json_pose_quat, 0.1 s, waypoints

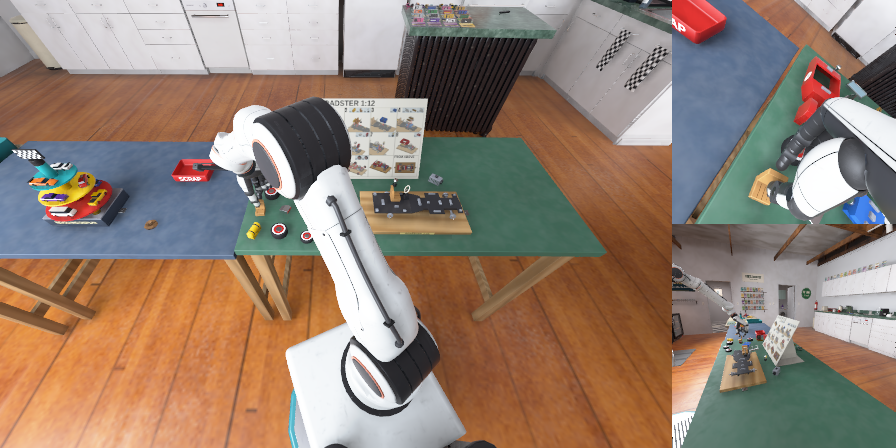R 710 133 57, -13 5 -99, 90 -42 -14, 6, tips 21 47 176, 22 86 178, 9 62 106, -14 57 94, -31 55 84. Base. Camera 11 128 733, 56 -24 -79, -39 -92 0
{"arm": {"position": [0.710, 0.133, 0.057], "rotation": [0.055, -0.840, -0.538, 0.044], "gripper": 0.006, "thumb": [0.021, 0.047, 0.176], "index": [0.022, 0.086, 0.178], "middle": [0.009, 0.062, 0.106], "ring": [-0.014, 0.057, 0.094], "little": [-0.031, 0.055, 0.084]}, "base": [0.000, 0.000, 0.000]}

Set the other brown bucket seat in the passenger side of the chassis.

{"arm": {"position": [0.710, 0.133, 0.052], "rotation": [0.054, -0.840, -0.538, 0.042], "gripper": 0.001, "thumb": [0.021, 0.055, 0.176], "index": [0.022, 0.079, 0.178], "middle": [0.009, 0.062, 0.105], "little": [-0.030, 0.055, 0.085]}}
